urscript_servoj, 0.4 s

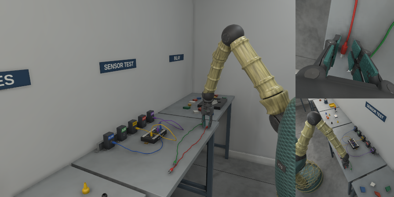R joints 154 16 -57 123 26 -31 35, 372 -673 30, 1 -1 -100, 90 -43 1, 29. Torso joints 531. Base. Camera 666 799 590, 9 -97 -23, -100 -9 -4
servoj([2.6870, 0.2817, -0.9914, 2.1494, 0.4613, -0.5469, 0.6168])
rq_move(190)
set_torso([0.531])
set_base([0.000, 0.000, 0.0000])

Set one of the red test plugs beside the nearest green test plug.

servoj([2.6813, 0.2977, -0.9813, 2.1523, 0.4662, -0.5244, 0.6128])
set_base([0.000, 0.000, 0.0002])
